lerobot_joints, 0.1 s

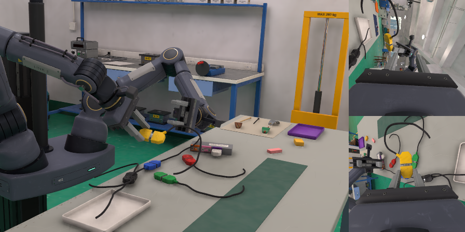R joints 16 23 34 97 5 43 1, 508 -59 160, 26 63 -73, 21 -78 -59, 33. L joints 37 47 38 95 64 70 -40, 515 79 194, 10 -96 26, 1 26 97, 50. Torso joints 386. Camera 1237 -935 480, -56 79 -23, 81 59 4
{"right_j1.pos": 16.5, "right_j2.pos": 22.9, "right_j3.pos": 33.9, "right_j4.pos": 97.2, "right_j5.pos": 4.7, "right_j6.pos": 43.5, "right_j7.pos": 0.7, "right_grip.pos": 30, "left_j1.pos": 37.4, "left_j2.pos": 47.2, "left_j3.pos": 38.3, "left_j4.pos": 95.0, "left_j5.pos": 63.8, "left_j6.pos": 70.2, "left_j7.pos": -40.4, "left_grip.pos": 45, "t1.pos": 386.3}

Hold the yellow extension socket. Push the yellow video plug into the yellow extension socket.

{"right_j1.pos": 2.8, "right_j2.pos": 22.5, "right_j3.pos": 21.9, "right_j4.pos": 99.6, "right_j5.pos": -16.5, "right_j6.pos": 37.5, "right_j7.pos": 12.9, "right_grip.pos": 0, "left_j1.pos": 38.2, "left_j2.pos": 45.2, "left_j3.pos": 38.8, "left_j4.pos": 94.7, "left_j5.pos": 64.0, "left_j6.pos": 71.4, "left_j7.pos": -38.3, "left_grip.pos": 45, "t1.pos": 386.3}
